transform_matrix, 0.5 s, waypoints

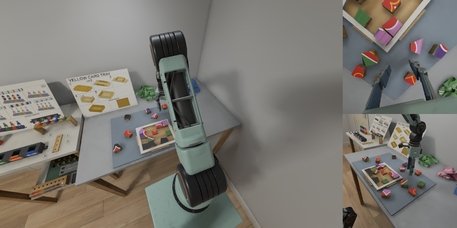R 562 -94 70, -1 0 -100, 60 80 -1, 63. Base. Camera -9 103 703, 60 -27 -75, -41 -91 0
matrix: -0.803 0.596 -0.009 0.562 0.596 0.803 0.001 -0.094 0.008 -0.005 -1.000 0.070; gripper: 0.063
base: 0.000 0.000 0.000

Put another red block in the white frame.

matrix: -0.456 0.890 -0.007 0.636 0.890 0.456 -0.001 -0.123 0.002 -0.007 -1.000 0.060
